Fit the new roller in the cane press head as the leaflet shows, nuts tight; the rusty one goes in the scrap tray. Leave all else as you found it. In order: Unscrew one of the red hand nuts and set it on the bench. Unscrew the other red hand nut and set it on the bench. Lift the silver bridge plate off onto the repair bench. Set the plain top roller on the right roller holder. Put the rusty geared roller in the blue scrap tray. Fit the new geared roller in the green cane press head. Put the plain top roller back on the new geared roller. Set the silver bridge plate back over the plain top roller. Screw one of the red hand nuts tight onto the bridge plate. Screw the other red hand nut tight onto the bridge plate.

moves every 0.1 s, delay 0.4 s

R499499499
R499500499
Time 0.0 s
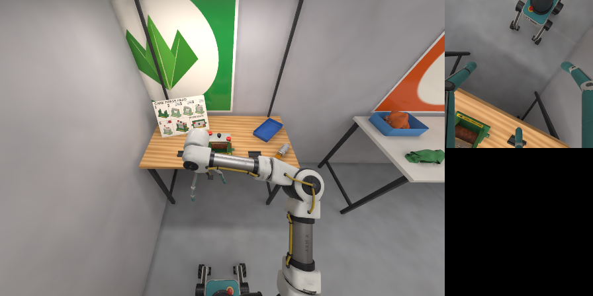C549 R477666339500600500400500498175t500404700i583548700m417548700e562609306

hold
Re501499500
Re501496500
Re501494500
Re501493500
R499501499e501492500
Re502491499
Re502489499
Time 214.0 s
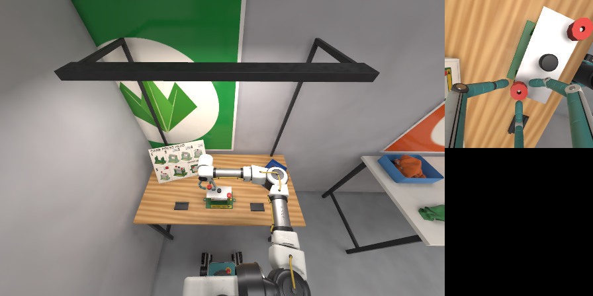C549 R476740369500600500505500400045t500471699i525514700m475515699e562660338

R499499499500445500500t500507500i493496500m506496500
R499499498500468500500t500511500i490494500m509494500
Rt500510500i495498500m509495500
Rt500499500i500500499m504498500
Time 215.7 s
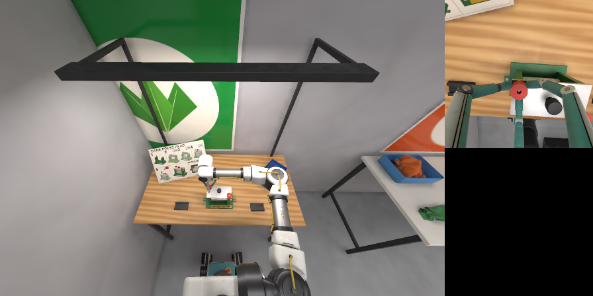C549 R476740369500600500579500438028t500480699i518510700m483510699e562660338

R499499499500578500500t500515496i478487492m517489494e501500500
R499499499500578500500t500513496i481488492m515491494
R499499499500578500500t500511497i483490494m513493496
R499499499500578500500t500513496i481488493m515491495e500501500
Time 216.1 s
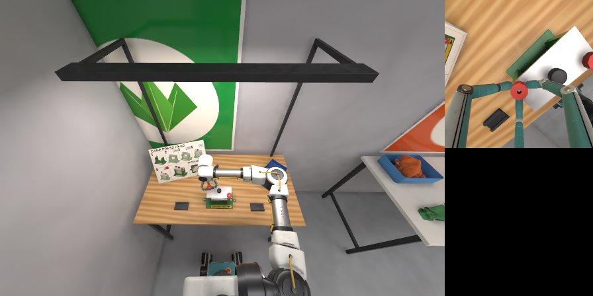C549 R476740369500600500503500400028t500480699i518510700m483510699e562661338

R499499499500579500500t500511497i483490494m513492496
R499499498500579500500
R499499498500579500500m513492495e501501500
R499499498500578500500
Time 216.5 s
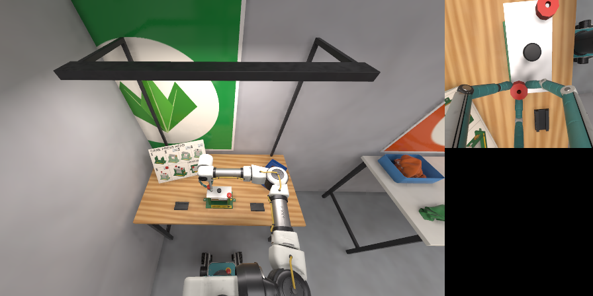C549 R476739369500600500425500434028t500480699i518510700m483510699e562660338

R499499498500578500500
R499499498500578500500t500513496i482488493m515491494
R498499499500578500500t500511497i484489494m513492495e499502500
R498499499500578500500
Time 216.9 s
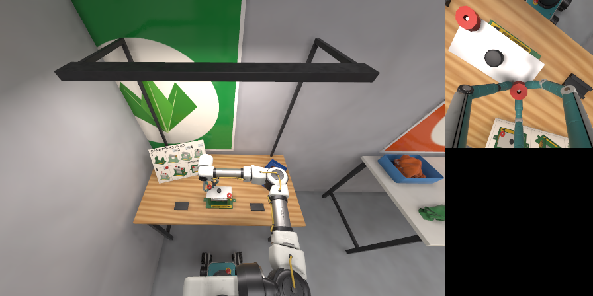C549 R476740369500600500401500516028t500480699i518510700m483510699e562660338

R498499499500578500500
R498499498501579500500m513493495e500502500
R498499499501579500500t500513496i482489493m516492494
R498499499500578500500t500515495i480487492m518490493e501499500
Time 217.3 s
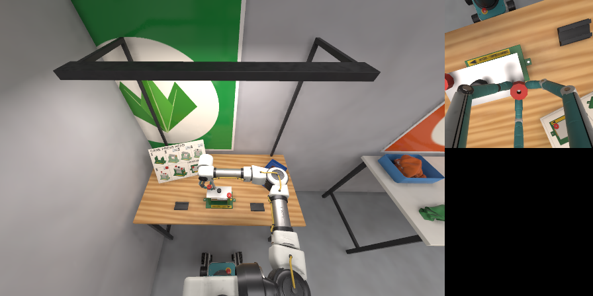C549 R476740369500600500450500586028t500480699i518510700m483510699e562661338

R498499499500578500500t500516495i479487492
R498499499500578500500
R498499499500575500500t500511497i484489494m514492495
R499499500501555500500t500504499i495496498m505497498
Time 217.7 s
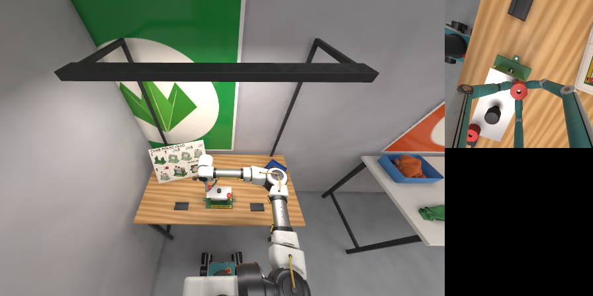C549 R476740369500600500535500594027t500480699i518510699m483510699e562662338

R499499500500532500500t500499500i501500500m499500500
Rt500498500i501500500m499500500
Rt500498500i501501500m499500500
R499499499t500498500i502501500m499500500
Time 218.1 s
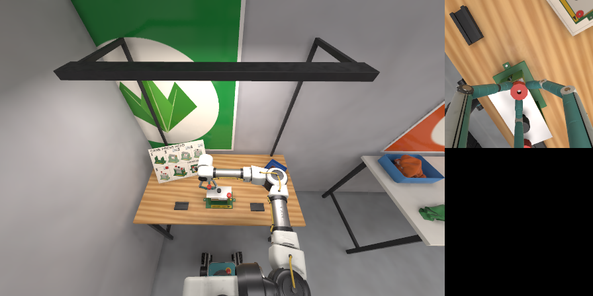C549 R475740369500600500594500535028t500480699i518511700m483510699e562663338

Rt500495500i505503500m495503500
Rt500495500m494503500
Ri503502500
R499499499501496500500t500498501
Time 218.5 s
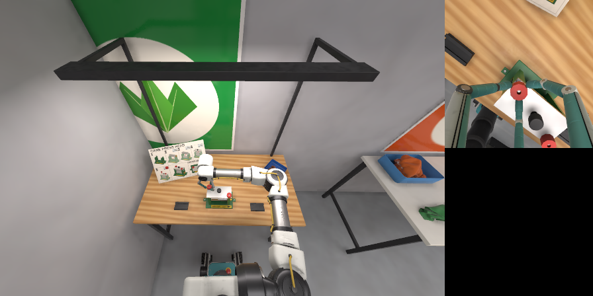C549 R476740369500600500599500517033t500477699i520512700m481512699e562663338

R499499499501476500500e501497500
R499499499500453500500
R499499499500434499500
R499499499500426499500e500496500
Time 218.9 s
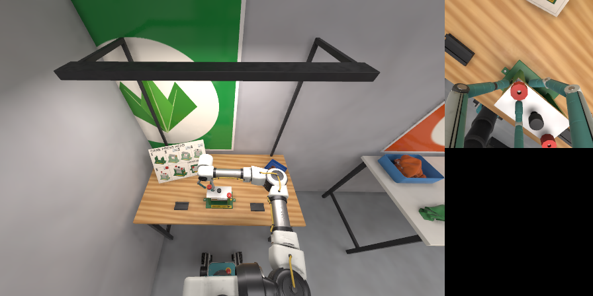C549 R476739369500600500599500517044t500472699i524514700m475515699e562663338

R499499498500423500500
R499499498500422500500
R499499499500422500500
R499499499500422500500e500499500
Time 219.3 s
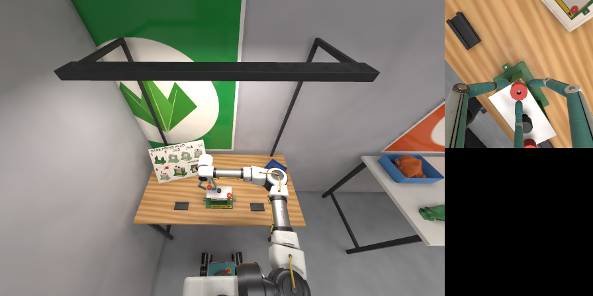C549 R476740369500600500578500563045t500471700i525515700m475515699e562662338

R499499499500422499500
R499499499500422499500
R499499499500422500500e501497500
R499499499499422500500
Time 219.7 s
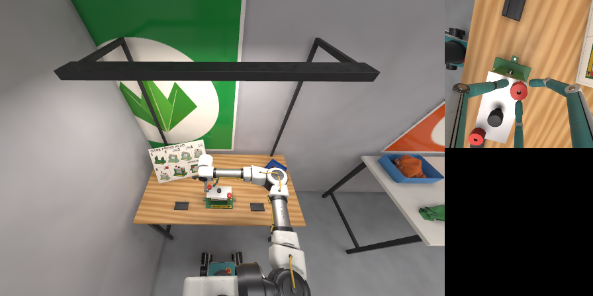C549 R476740369500600500501500600045t500471700i525515700m475515699e562662338

R499499499500422500500
R499499499500422499500
R499499499500422499500e499498500
R499499499500422499500
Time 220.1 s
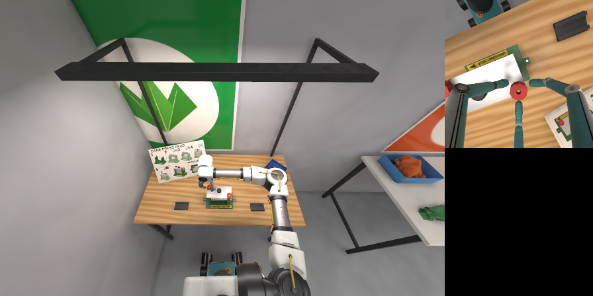C549 R476740369500600500424500565045t500471700i525515700m475515699e562661338

R499499499500422500500
R499499498500422500500e501498500
R499499498500423500500
R499499499500423500500
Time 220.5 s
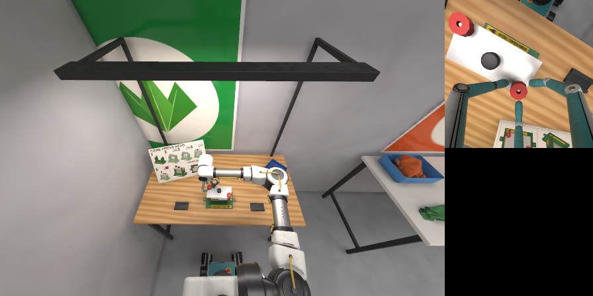C549 R476740369500600500402500482045t500471700i525515700m475515699e562660338

R499499499500422500500e500499500
R499499499500422500500
R499499499500422500500
R499499499500422500500e500499500
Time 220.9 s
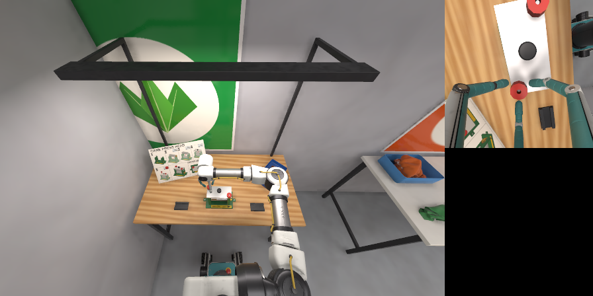C549 R476739369500600500451500413045t500471700i525515700m475515699e562660338

R499499499500422500500
R499499499501426500500t500504500i497498500m502499500
R499499498501445500500t500509500i492495500m507496500
R499499499500468500500t500511500i490494500m510494500
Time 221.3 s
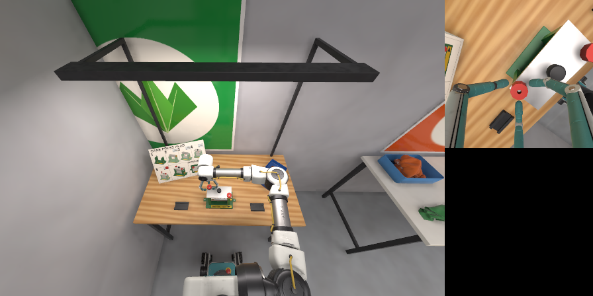C549 R476740369500600500536500407045t500471700i525515700m475515699e562660338

Rt500506500i495497500m509495500
R499499499t500501499i500499499m501500500
Rt500508497i491493496m508496497
Rt500514495i483489493m515492494
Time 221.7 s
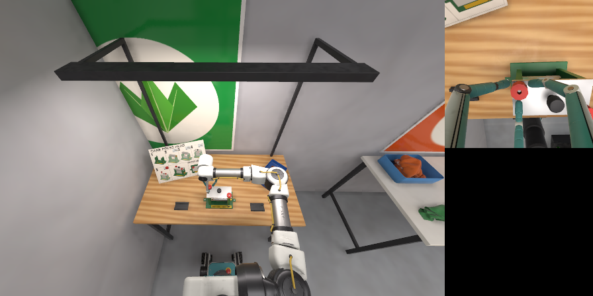C549 R476740369500600500590500457033t500478700i520512700m479512699e562660338

Ri483489494
hold
R499499499501513500500i485488495
R499499499501536500500e501499500
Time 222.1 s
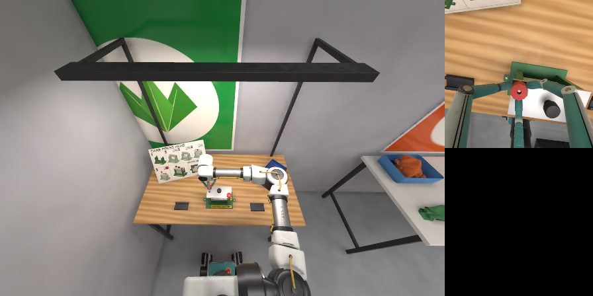C549 R476740369500600500593500463028t500480699i518512699m482510699e562660338

R499499499501559500500m514492495
R500499499500572500500e501498500
R499499499500577500500i483489494
R499499499500578500500
R499499499500578500500t500514496i481489493m515490494e500501500
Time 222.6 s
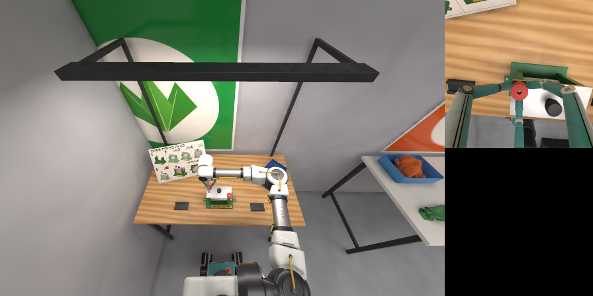C549 R476740369500600500583500444028t500481699i518511700m483511699e562660338

R499499499500578500500t500516495i479487492m517489493
R499499498500578500500t500518495i477486491m519488493
R499499498500578500500e500501500
R499499498500578500500
